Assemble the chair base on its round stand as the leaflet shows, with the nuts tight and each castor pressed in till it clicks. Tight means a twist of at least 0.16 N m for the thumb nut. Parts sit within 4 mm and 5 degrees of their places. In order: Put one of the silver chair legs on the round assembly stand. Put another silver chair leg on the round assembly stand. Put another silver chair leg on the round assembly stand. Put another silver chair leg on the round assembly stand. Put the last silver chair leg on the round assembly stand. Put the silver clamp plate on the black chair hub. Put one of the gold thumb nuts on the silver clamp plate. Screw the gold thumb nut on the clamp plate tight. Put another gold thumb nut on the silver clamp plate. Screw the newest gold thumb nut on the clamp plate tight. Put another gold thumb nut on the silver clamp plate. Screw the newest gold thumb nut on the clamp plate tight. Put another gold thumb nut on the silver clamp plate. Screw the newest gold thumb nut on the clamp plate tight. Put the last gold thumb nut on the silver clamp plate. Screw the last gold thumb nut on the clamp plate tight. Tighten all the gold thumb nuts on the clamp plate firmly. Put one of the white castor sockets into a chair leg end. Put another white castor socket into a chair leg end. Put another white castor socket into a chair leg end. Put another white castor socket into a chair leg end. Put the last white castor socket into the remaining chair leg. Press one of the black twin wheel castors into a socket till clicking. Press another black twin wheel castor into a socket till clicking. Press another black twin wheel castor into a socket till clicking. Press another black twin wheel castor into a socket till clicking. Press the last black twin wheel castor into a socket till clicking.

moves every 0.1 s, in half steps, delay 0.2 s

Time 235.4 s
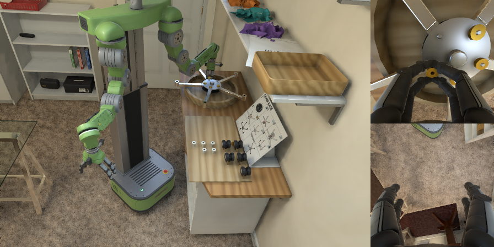C540 R412746447500600500598500479126t518426647i518574647m482574647r482426647e419701521 L569769712500600501493501400000t519503645i518497645m482496645r482503645e520718654

hold
L496500499500500500500
L496494499
L496482499
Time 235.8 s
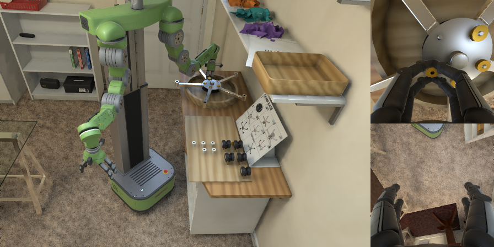C540 R413746447500600500598500479126t518426647i518574647m482574647r482426647e420701521 L569770712500600500493500400000t519503645i518496645m482496645r482503645e520718654

L494470500500502500500
L483470500500514500500
L470480502500528500500
L465490502500534500500
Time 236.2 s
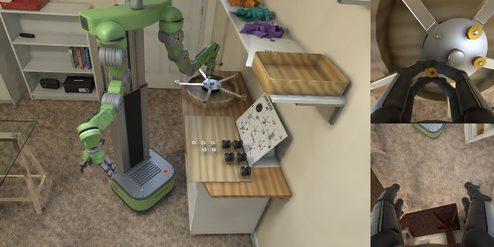C540 R413746447500600500598500479126t518426647i518574647m482574647r482426647e419701521 L568765712500600501489501401000t519503645i518496645m482496645r482503645e519718654

L469494503500532500500
L479498502499520501500
hold
hold
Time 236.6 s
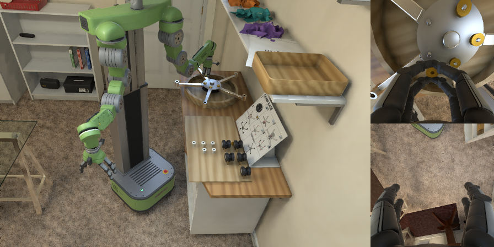C540 R413746447500600500598500479126t518426647i518574647m482574647r482426647e419701521 L561764712500600500468500405000t519503645i518496645m482496645r482503645e516719653

hold
hold
L497500500
L497496500
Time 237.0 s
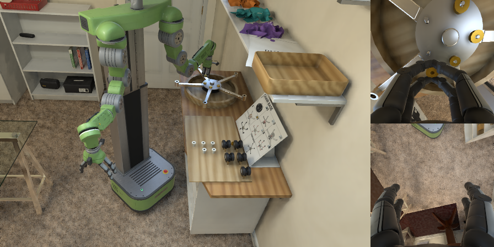C540 R413746447500600500598500479126t518426647i518574647m482574647r482426647e419701521 L561764712500600500468500405000t519503645i518496645m482496645r482503645e516719653

L497474500
L500456494501502499500
L507464459501514499500
L515484419500528500500
L520504394499538501500
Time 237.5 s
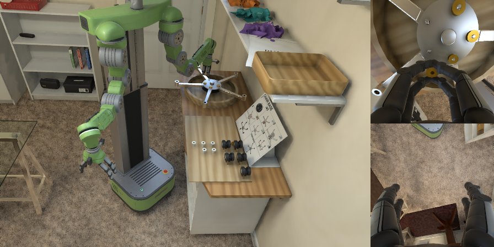C540 R413746447500600500598500479126t518426647i518574647m482574647r482426647e419701521 L562758711500600501466501406000t519503645i518496645m482496645r482503645e516719651

L524516381499542501500
L523524377499546501500
L523526377499548501500
L520526377497548500500
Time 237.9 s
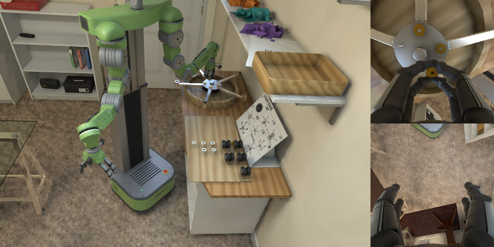C540 R413746447500600500598500479126t518426647i518574647m482574647r482426647e420701521 L567760687500600501441501420000t519503645i518496645m482496645r482503645e512724637

L517528377497550500500
L513530375497554500500
L511530377497556500500
L511530377499558499500
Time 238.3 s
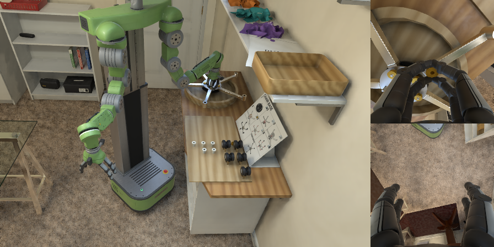C540 R413746447500600500598500479126t518426647i518574647m482574647r482426647e420701521 L571766660500600501415500447000t519503645i518496645m482496645r482503645e505728625

L511532377499560499500
L514532377497560500500
L516534381497560500500
L516538390497558500500
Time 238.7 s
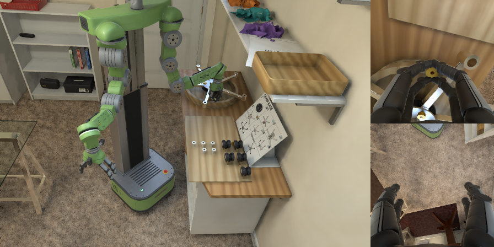C540 R413746447500600500598500479126t518426647i518574647m482574647r482426647e420701521 L574772633500600501401500488000t519503645i518496645m482496645r482503645e501730619

L514542405497550500500
L508546438497532500500
L502546469497516497500
L500530489497508497500
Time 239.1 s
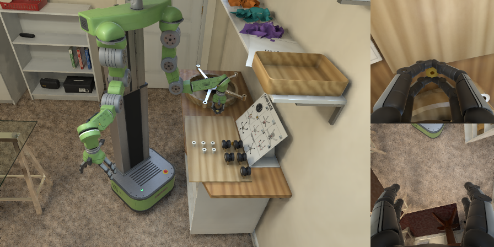C540 R413746447500600500598500479126t518426647i518574647m482574647r482426647e419701521 L577781611499600501404499527000t519503645i518496645m482496645r482503645e502730617

hold
L501500501
hold
hold
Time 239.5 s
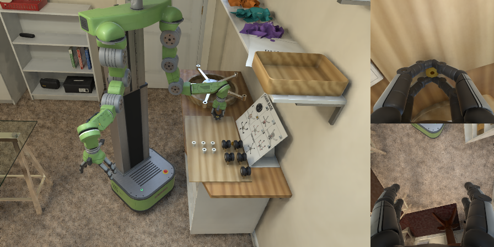C540 R413746447500600500598500479126t518426647i518574647m482574647r482426647e419701521 L578786608500600500405500532000t519503645i518496645m482496645r482503645e501731617

L499500501
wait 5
L500500503
hold
hold
L499498501
